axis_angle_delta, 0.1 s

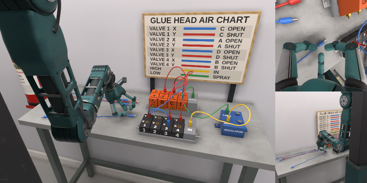R 454 6 31, 14 -46 -88, -70 -67 24, 23, tips 0 -20 136, 17 10 136, -18 10 136. Base. Camera -189 -326 534, 80 35 -48, 37 -93 -5

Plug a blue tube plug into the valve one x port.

position: 0.0 -0.1 -0.3; rotation: 0.70 -0.14 0.70 0.4; gripper: 2.4; thumb: 0.0 0.0 0.0; index: 0.0 0.0 0.0; middle: 0.1 0.0 0.0
